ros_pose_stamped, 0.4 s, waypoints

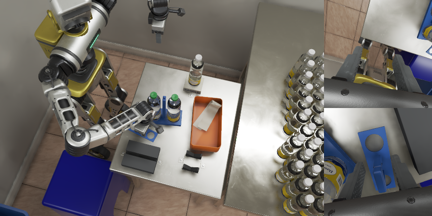R 416 -188 60, 0 0 -100, -9 -100 0, 44. L 353 139 326, 0 0 -100, 22 -98 0, 50. Base. Camera 678 -643 1393, -16 40 -90, 93 37 0
right_pose: {position: {x: 0.4164, y: -0.1882, z: 0.0601}, orientation: {x: -0.999, y: 0.046, z: -0.001, w: 0.000}}
right_gripper: {position: 0.0444}
left_pose: {position: {x: 0.3526, y: 0.1392, z: 0.3264}, orientation: {x: 0.994, y: 0.109, z: 0.000, w: 0.000}}
left_gripper: {position: 0.0504}
base: {forward: 0.0000, left: 0.0000, turn_left: 0.000}

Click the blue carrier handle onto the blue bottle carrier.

right_pose: {position: {x: 0.3908, y: -0.1845, z: 0.0605}, orientation: {x: -0.999, y: 0.047, z: 0.000, w: 0.003}}
left_pose: {position: {x: 0.3527, y: 0.1391, z: 0.3265}, orientation: {x: 0.994, y: 0.113, z: -0.001, w: -0.001}}
